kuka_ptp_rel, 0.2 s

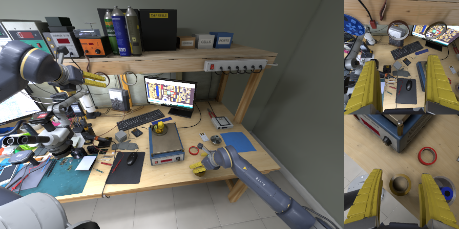R joints 40 23 -60 106 -158 84 -24, 547 23 69, 24 50 -83, 90 -44 0, 89. L joints 142 94 -111 133 -149 105 -147, 469 561 515, 74 29 -61, 46 -88 15, 110. Camera 102 29 740, 76 27 -59, 34 -94 0

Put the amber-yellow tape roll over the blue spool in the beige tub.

R: PTP_REL {A1 -0.70, A2 0.06, A3 -0.01, A4 -0.61, A5 0.00, A6 -0.98, A7 -0.29}
R: GRIP(89.1)
